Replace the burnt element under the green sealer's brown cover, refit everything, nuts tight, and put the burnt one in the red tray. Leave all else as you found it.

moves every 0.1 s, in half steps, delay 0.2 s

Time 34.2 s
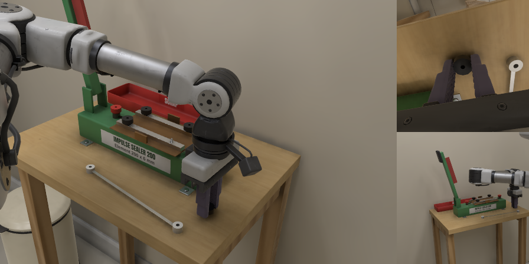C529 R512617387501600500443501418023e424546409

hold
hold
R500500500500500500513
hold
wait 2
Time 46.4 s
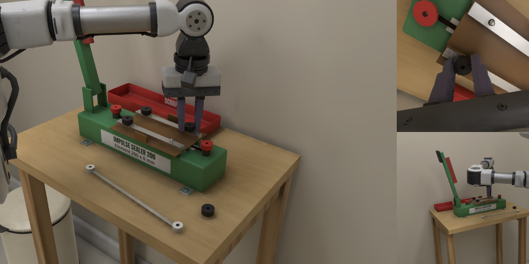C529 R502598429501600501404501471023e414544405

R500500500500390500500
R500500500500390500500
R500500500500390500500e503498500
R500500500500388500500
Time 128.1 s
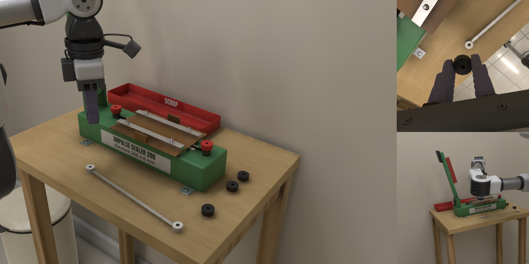C529 R453590421501600500530500405023e375546377

R459530506500536500500
R474544505500536500500
R487552502500536500500
R494554502501536502500
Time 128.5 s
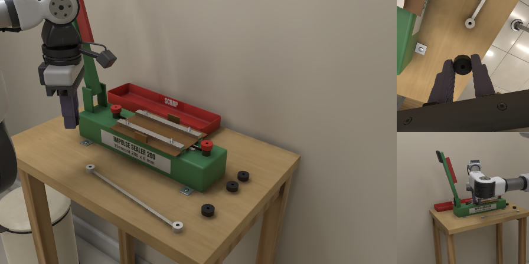C529 R443595422502600500503500400023e369546369

R497552500501536502500
R500546500500536500500
R500542500500536500500
R500538500500534500500
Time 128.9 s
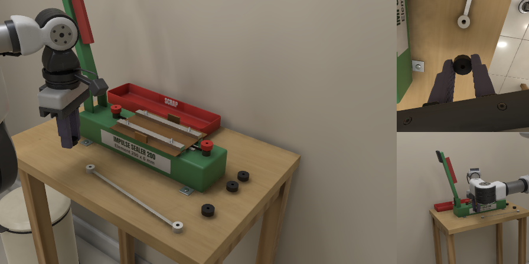C529 R442607422501600500476501403023e368552368

R500532500500534500500
R500526500500534500500
R500522500502524499500
R502518499500512500500
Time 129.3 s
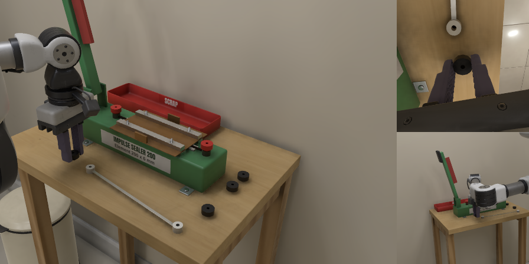C529 R441614422501600500451500413023e368556368

R500512500500504500500
R500508500
hold
hold
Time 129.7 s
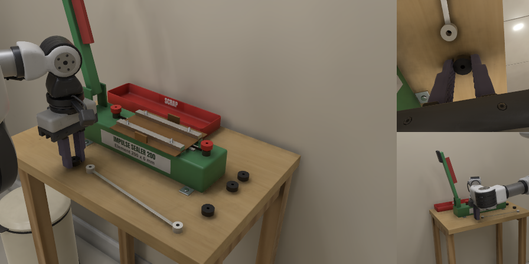C529 R442618422501600500444501417023e368557368

R500500500500500500513
hold
hold
hold
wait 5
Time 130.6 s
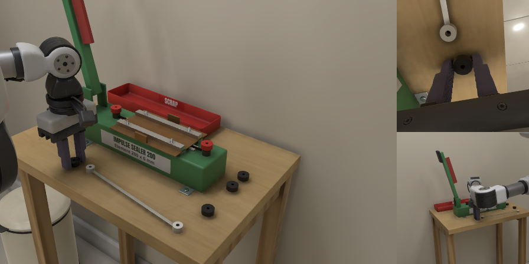C529 R442618422501600501444501417034e368558367

hold
R500482500e501502502
R500460500500500500473e498486501
R500432500e501466504
R503410500e502456506
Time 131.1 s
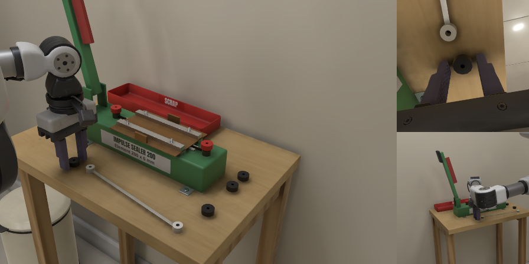C529 R442617422501600500444501417036e368558367

R519404498
R539414495
R570446492
R596476490
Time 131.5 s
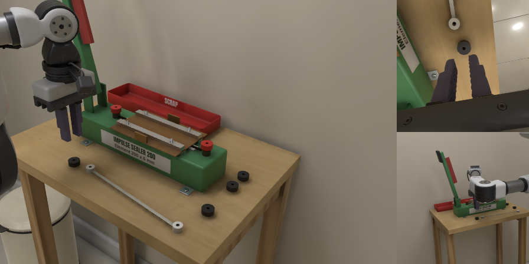C529 R443599422501600501444501417011e369549369

R604494494
R598500501
R582502503
R565502506
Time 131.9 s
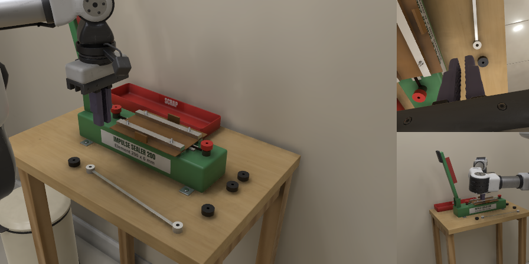C529 R462591420501600500443501418008e379543382

R542504506
R527506502
R513504500
R504502502
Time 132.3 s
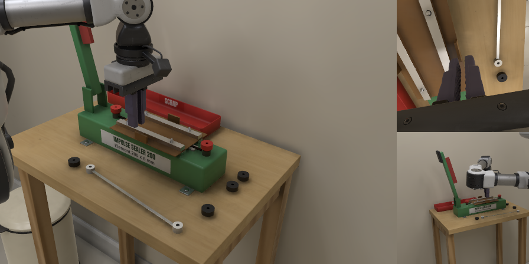C529 R476592420501600500444501417008e390542392

hold
hold
R497512500
R497524500501502502500
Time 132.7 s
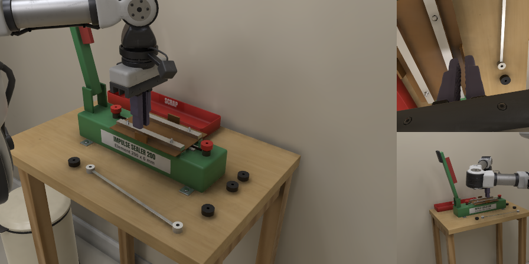C529 R478592421501600500444501417008e391542393

R498530501
R500530500
R500526500
R500520500
